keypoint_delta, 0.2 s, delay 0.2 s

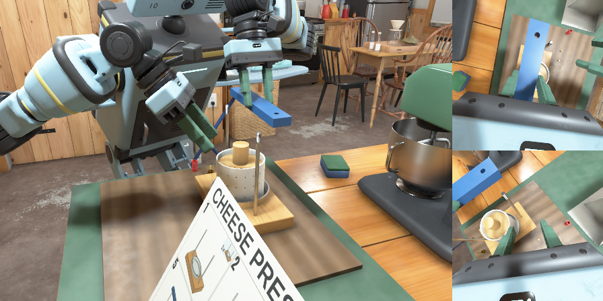R -33 242 575, 62 79 -5, -9 0 -100, 52. L 68 208 702, 13 93 -34, -94 1 -33, 37. Base. Camera 476, 0 42 91, 100 0 0

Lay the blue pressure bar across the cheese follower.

R468506437501499498499499498 L495497496509500501490500495 B500500500
